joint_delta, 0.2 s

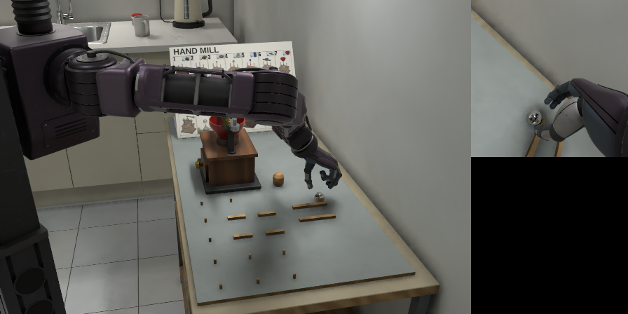R joints 91 56 -123 92 44 -54 97, 543 -345 59, -1 0 -100, 82 -57 -1, 37, tips 13 15 104, 20 64 105, 5 65 106, -8 34 56, -18 33 50. Torso joints 683. Base. Camera -318 -889 656, 63 62 -46, 70 -72 0

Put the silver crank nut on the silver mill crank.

R489496502494490506510501t500500500l500500500 B500500500
